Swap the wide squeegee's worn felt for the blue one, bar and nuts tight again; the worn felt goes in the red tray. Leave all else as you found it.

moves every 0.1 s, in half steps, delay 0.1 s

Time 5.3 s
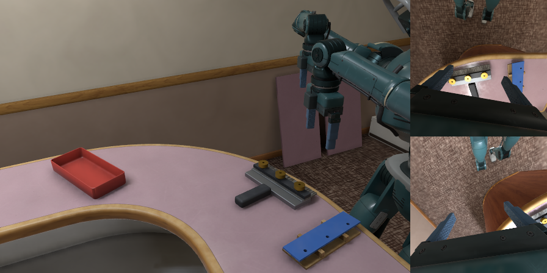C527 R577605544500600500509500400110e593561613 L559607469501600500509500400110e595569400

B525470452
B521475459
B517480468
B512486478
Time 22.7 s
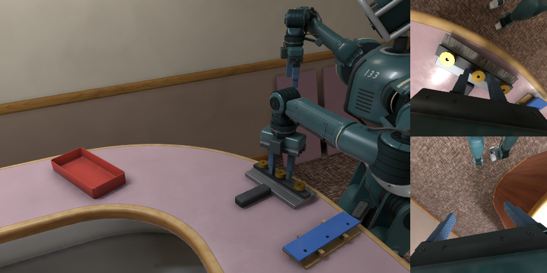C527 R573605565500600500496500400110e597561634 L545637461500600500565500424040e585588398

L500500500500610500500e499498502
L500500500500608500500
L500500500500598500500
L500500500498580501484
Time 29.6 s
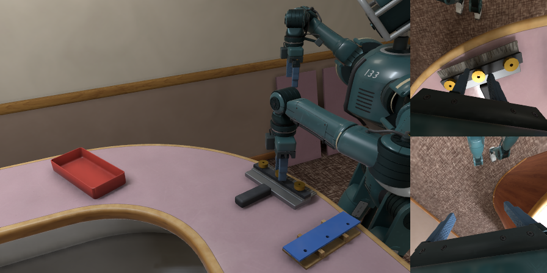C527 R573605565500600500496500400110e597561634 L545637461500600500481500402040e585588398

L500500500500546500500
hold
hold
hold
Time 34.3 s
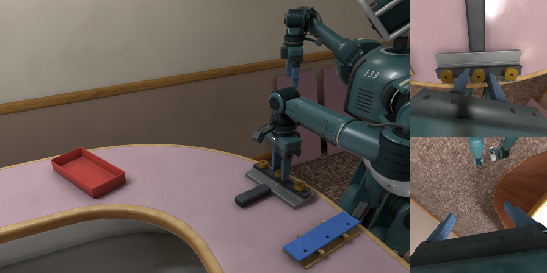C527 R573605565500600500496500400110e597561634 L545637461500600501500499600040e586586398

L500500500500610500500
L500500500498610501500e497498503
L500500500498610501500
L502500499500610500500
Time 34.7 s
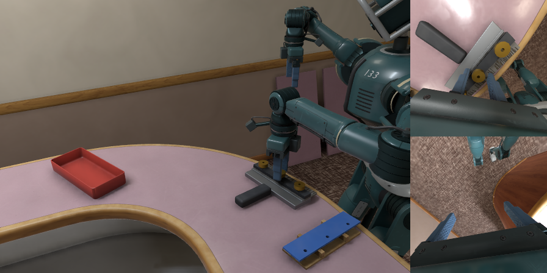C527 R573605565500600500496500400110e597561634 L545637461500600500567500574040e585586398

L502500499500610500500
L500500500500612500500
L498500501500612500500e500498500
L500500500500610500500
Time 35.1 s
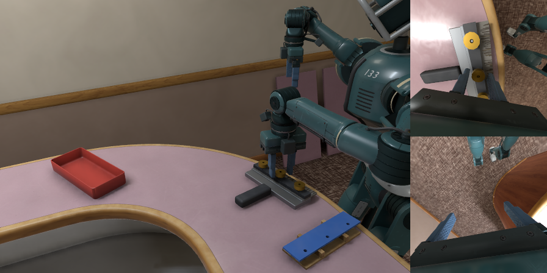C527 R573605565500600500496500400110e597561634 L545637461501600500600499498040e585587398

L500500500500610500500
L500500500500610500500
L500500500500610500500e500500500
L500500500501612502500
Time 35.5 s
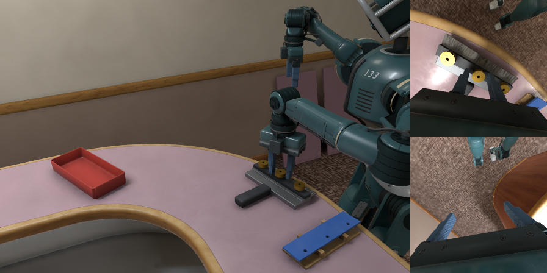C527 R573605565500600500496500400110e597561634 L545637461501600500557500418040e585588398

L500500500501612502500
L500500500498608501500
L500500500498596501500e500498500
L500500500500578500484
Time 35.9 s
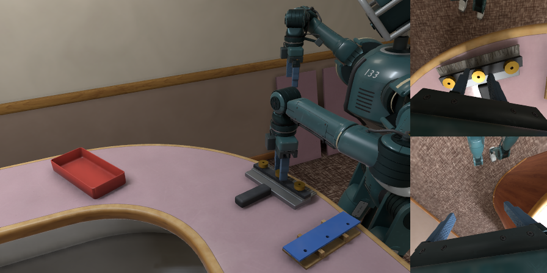C527 R573605565500600500496500400110e597561634 L545637461500600500489500401040e585588398

L500500500500546500500
hold
hold
L500500500
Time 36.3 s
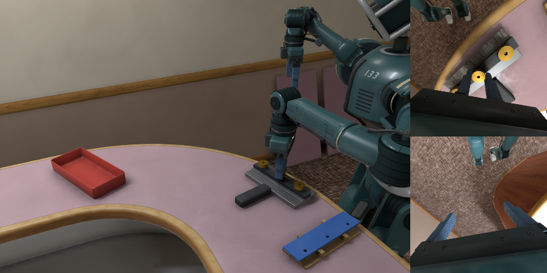C527 R573605565500600500496500400110e597562634 L545637461500600500461500408028e585589398

hold
L500500500500500500495
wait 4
L500500500500450500500
L500500500500400500500
L500500500500384500500e500494500
L500498500502384499500
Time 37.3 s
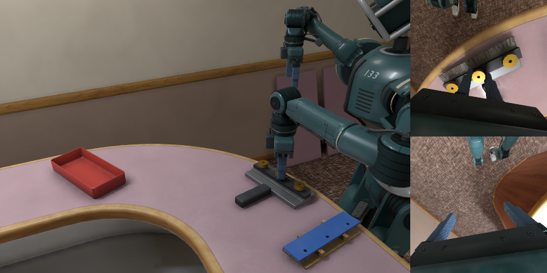C527 R573605565500600500496500400110e597561634 L545637461500600500509500400028e585588398

L500498500502384499500
L500498500502382499500
L500498500500382500500e500494500
L500498500500382500500
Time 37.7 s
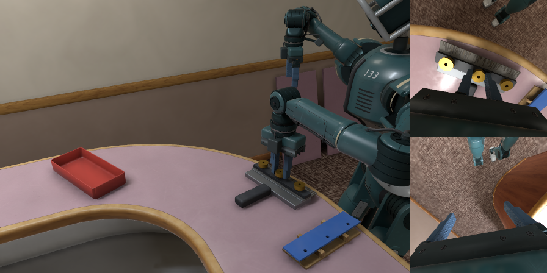C527 R573605565500600500496500400110e597561634 L545637461500600500589500454028e585588398

L500498500502382499500
L500498500502382499500e502494499
L502496499500384500500
L502496499499382498500
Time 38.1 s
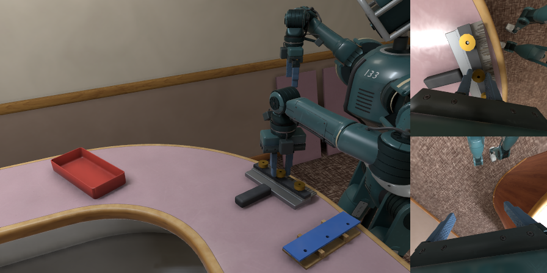C527 R573605565500600500496500400110e597562634 L545637461500600500592500540028e586587398

L500496500499382498500
L500496500500382500500e503492497
L500496500500382500500
L500496500500382500500
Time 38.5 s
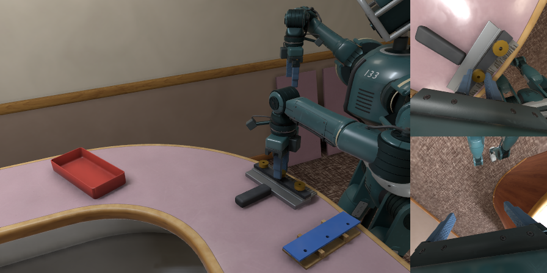C527 R573605565500600500496500400110e597561634 L545637461501600500525499597028e586586398

L500496500500384500500
L500496500500384500500e502492499
L500496500500382500500
L501494502502382499500
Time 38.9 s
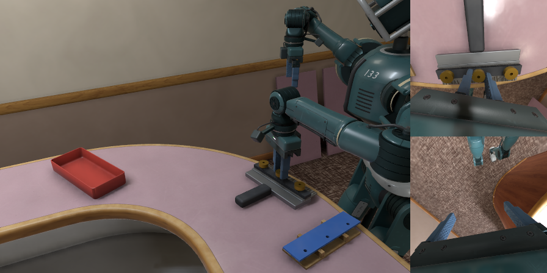C527 R573605565500600500496500400110e597562634 L545637460500600500450500587028e586585398

L501494502502382499500
L500496500500386500500e499492502
L500500500500406500500
L500500500500432500500
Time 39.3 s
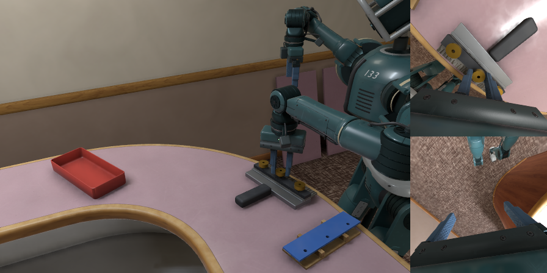C527 R573605565500600500496500400110e597561634 L545635461499600500401499511028e586584398

L500502500499456498500
L500500500499472498500
L500500500500486500500
hold
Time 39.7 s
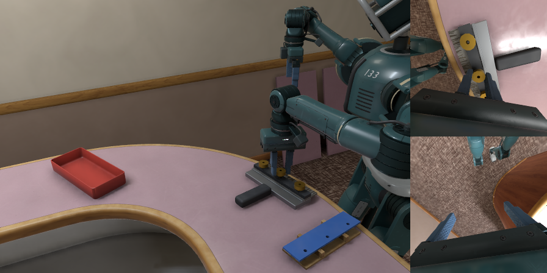C527 R573605565500600500496500400110e597561634 L545636460500600500401500487028e586584398

hold
L499474498500506500500
L498452494500516500500
L491462478500552500500
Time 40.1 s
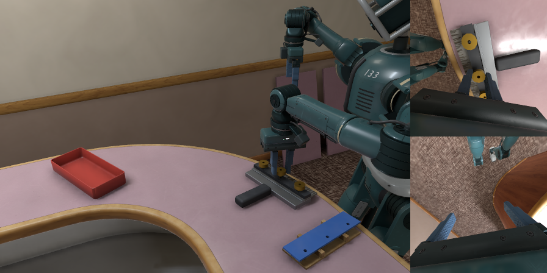C527 R573605565500600500496500400110e597561634 L544632460500600500400500490028e586583398

L486484460500588500500e519496488
L482496453500602500500
L482498453500606500500
L482500453500608500500
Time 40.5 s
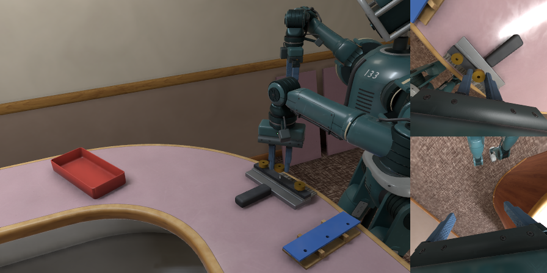C527 R573605565500600500496500400110e597562634 L541628452500600501415500553028e590583395

L482500453499608502500
L482500453499606502500
L483500455498608501500
L480500454498608501500e509500495
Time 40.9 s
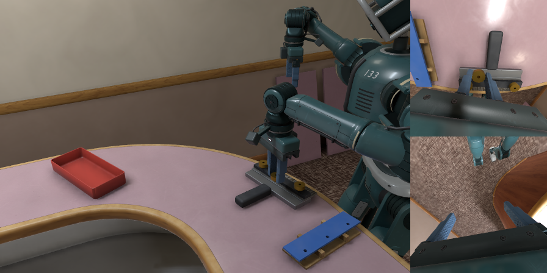C527 R573605565500600500496500400110e597562634 L537628441500600501480500598028e593586393

L481504456500604500500e509500495
L485524463500590500500e512510492
L489548470500570500500e512514492
L493560483498540501500
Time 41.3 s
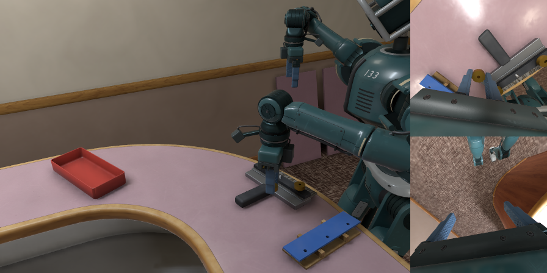C527 R573605565500600500496500400110e597561634 L534632432501600500550499587028e596587391

L499562496
L500548500
L500528500502500501512
L500512500
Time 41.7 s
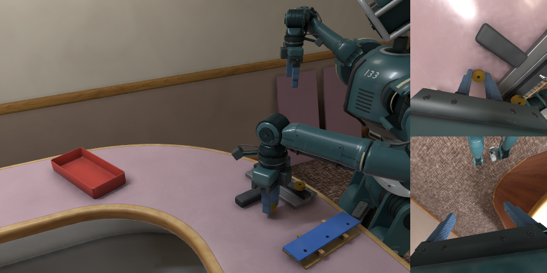C527 R573605565500600500496500400110e597561634 L533644431501600499559500580028e596590391

L500502500500500500500
hold
L501500502
hold
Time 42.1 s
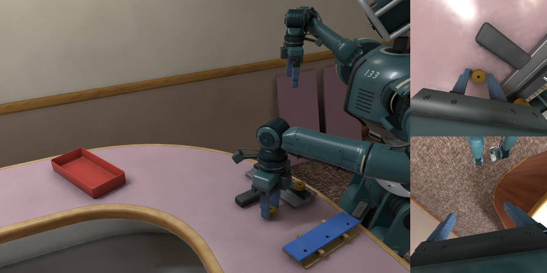C527 R573605565500600500496500400110e597561634 L533645431501600500559500580040e596590391

hold
hold
L500476500
L500450500500502500500
L505434503500516500500
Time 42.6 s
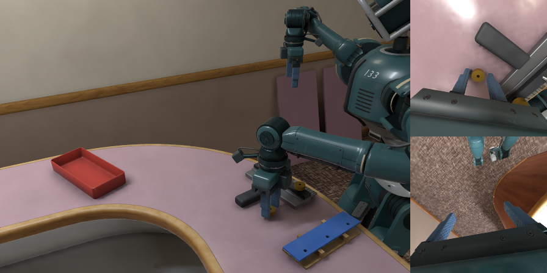C527 R573605565500600500496500400110e597561634 L533641431500600500560500580040e596589391

L510432505500534500500
L516452512500564500500
L521482515500588500500
L525498516500598500500
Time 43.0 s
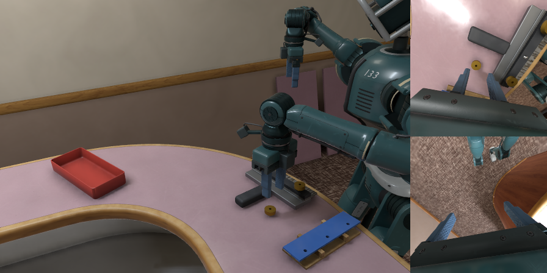C527 R573605565500600500496500400110e597561634 L536629433500600500589500546040e597587391

L526500517500600500500e511498495
L524500518498600501500e511494495
L524500518498600501500
L524500518500600500500
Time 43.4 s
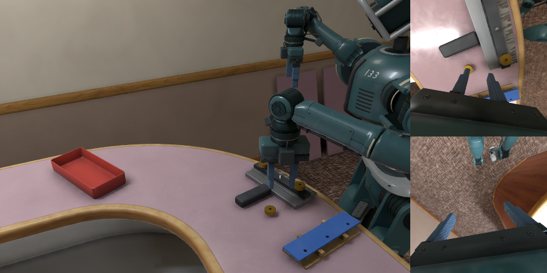C527 R573605565500600500496500400110e597562634 L541629437500600500598500480040e599587390

L526500517500600500500
L526500517500600500500
L524502518499600498500
L524500518499600498500
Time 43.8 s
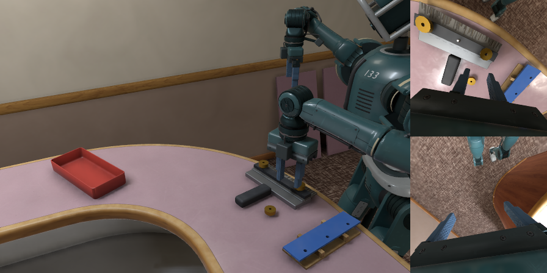C527 R573605565500600500496500400110e597562634 L547629441500600500557500418040e600588389

L523500516500600500500e506496498
L525500516500598500500e506496498
L523502516500592500500e504498499
L516512512500568500500
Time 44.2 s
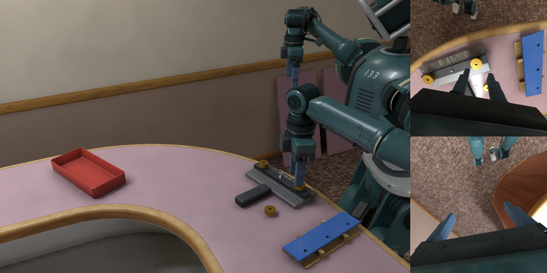C527 R573605565500600500496500400110e597562634 L553629445500600500477500403040e601588389

L508518506500540500500
L505514503500516500500
L502504501500504500500
L500500500
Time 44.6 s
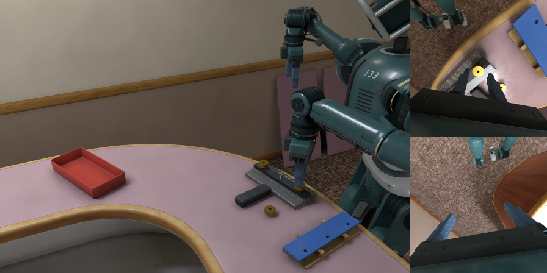C527 R573605565500600500496500400110e597561634 L554632446500600500459500409040e602588389

hold
hold
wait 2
L500506500500488500500
L500514500500474500500
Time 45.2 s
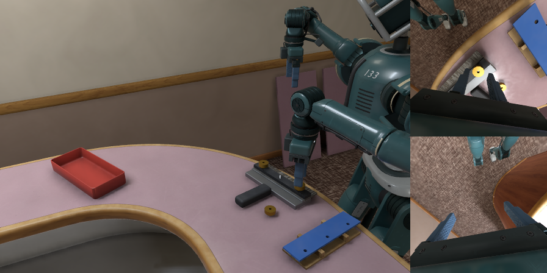C527 R573605565500600500496500400110e597561634 L554633446500600500466500406040e602588389

L500518500500470500500
L501518502499472498500
L501518502499484498500
L500516500
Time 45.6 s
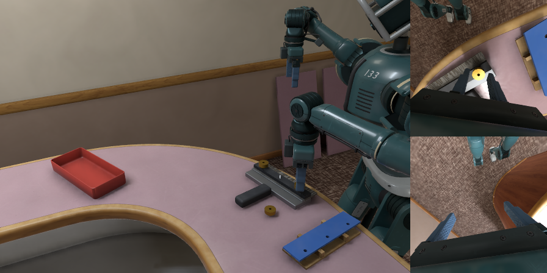C527 R573605565500600500496500400110e597561634 L554636446501600500481500402040e601589389

L499510498
L500504500501500502480
L500502500
hold
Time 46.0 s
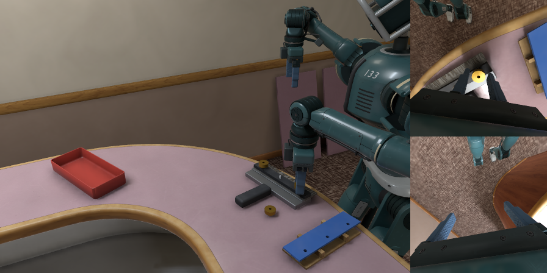C527 R573605565500600500496500400110e597561634 L554638446500600500481500402028e602590388

hold
hold
hold
hold
L500500500500500500490
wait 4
L500502500500498500500
L500506500500494500500
L500506500500482500500
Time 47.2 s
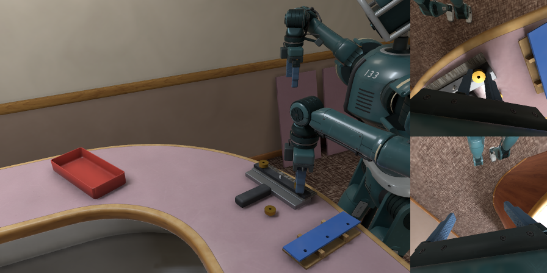C527 R573605565500600500496500400110e597561634 L554638446500600500482500402027e602590388

L500506500499470498500
L500506500499452498500
L500506500500442500500
L500506500500460500500
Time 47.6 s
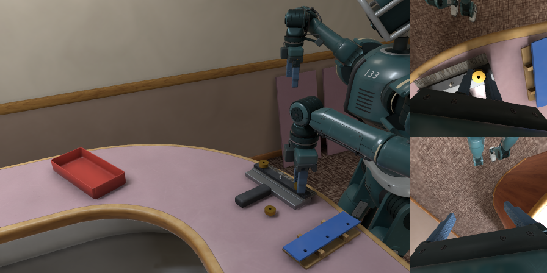C527 R573605565500600500496500400110e597561634 L554638446500600500515500401027e602590388

hold
hold
L500500500
hold
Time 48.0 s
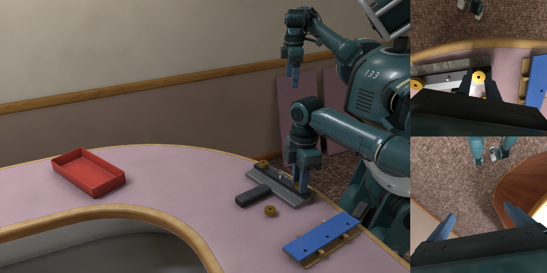C527 R573605565500600500496500400110e597562634 L554638446500600500521500402027e602590388

hold
hold
L500504500502450499505
L500506500502402499500
L500506500502384499500
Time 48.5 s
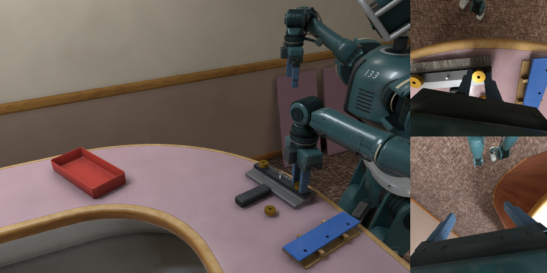C527 R573605565500600500496500400110e597561634 L554638446500600500554500416028e602590388

L500506500502382499500
L500504500501384498500
L500504500499384498500e499494502
L498504501500382500500
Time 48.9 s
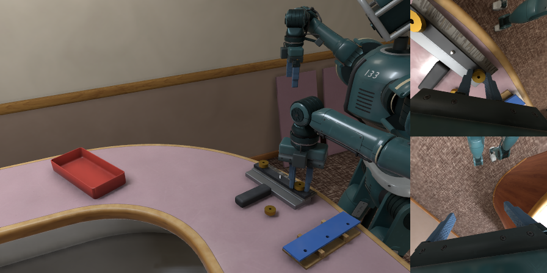C527 R573605565500600500496500400110e597562634 L554638446501600500599500488028e602590388

L498504501500382500500
L498504501500382500500
L498504501500382500500
L498502501500382500500
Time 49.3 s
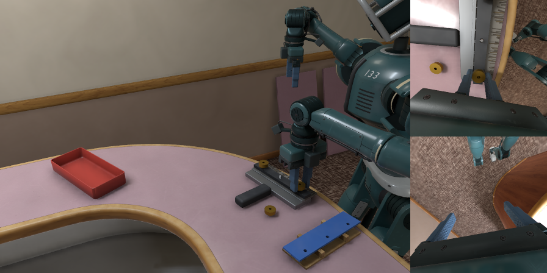C527 R573605565500600500496500400110e597562634 L555638446500600500579500562028e602590388

L498502501502382499500e501494502
L498502501502384499500
L498502501500382500500
L498502501500382500500
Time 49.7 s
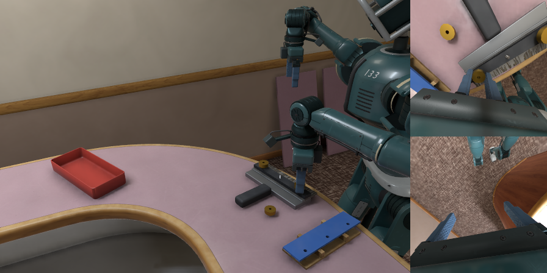C527 R573605565500600500496500400110e597561634 L555638446500600500502500600028e602590388

L498502501500384500500
L498500501500384500500
L498500501500382500500e502492499
L498500501500382500500
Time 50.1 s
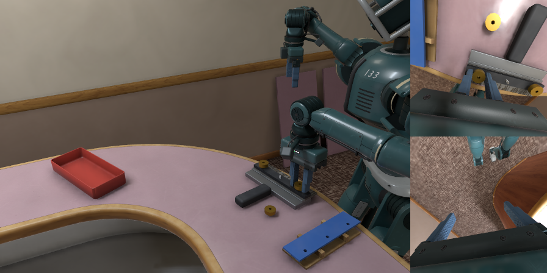C527 R573605565500600500496500400110e597561634 L555638446500600500417500555028e602589388

L498500501500388500500
L498500501500408500500
L498500501500430500500
L500500500502454499500
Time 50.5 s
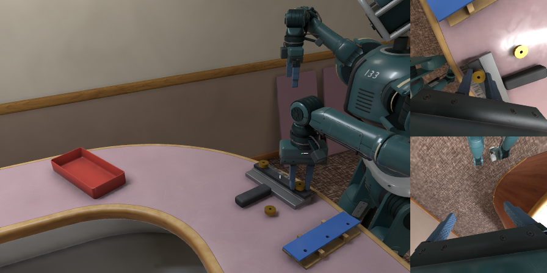C527 R573605565500600500496500400110e597561634 L554638446500600500401500488028e602589388

L500498500502474499512
L500498500500488500500
L500500500
hold
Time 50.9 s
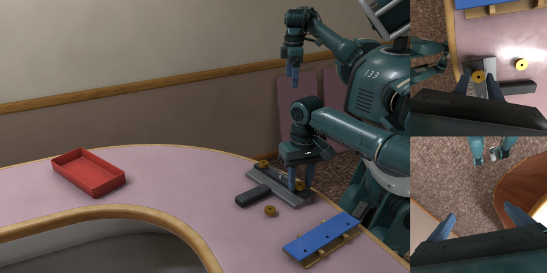C527 R573605565500600500496500400110e597561634 L554638446500600500403500476040e602589388

L500500500500504500500
L500500500500532500500
L500500500500564500500
L500500500500590500500
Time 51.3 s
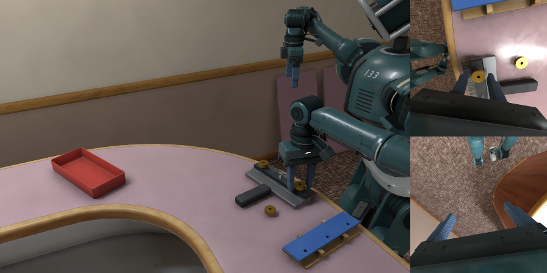C527 R573605565500600500496500400110e597561634 L554638446500600500400500493040e602590388

L499500498500604500500e504494499
L499500498498610501500
L500500500498610501500
L501500502500610500500
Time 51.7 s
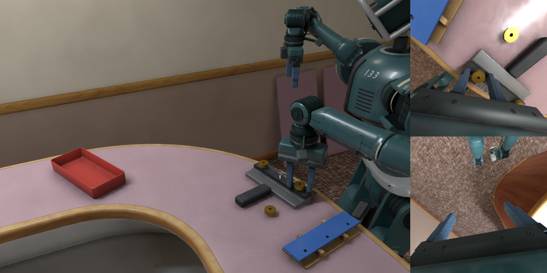C527 R573605565500600500496500400110e597561634 L554638446500600500425500566040e602589388

L500500500500610500500
L500500500500610500500
L500500500500612500500
L500500500500612500500
